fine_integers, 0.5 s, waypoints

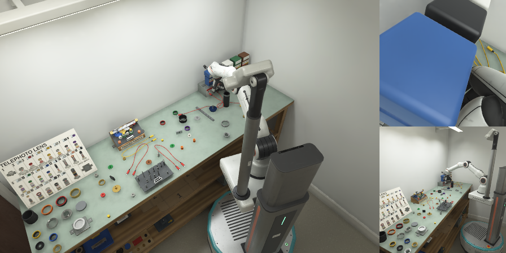R 838 -41 859, 7 27 -96, 34 -91 -23, 0, tips 25 53 155, 26 79 157, 9 64 89, -14 61 79, -31 60 72. Base. Camera -634 518 2110, 68 -15 -72, -28 -96 -7
83813,-4092,85875,-28392,-4890,-1638,0,2491,5341,15474,2590,7877,15697,941,6423,8860,-1437,6142,7922,-3132,5970,7213,0,0,0

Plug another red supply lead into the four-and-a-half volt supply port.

84168,-3988,84068,-28387,-4902,-1708,0,2607,5900,15212,2630,7357,15466,938,6426,8853,-1475,6128,7882,-3035,5922,7264,1,6,3
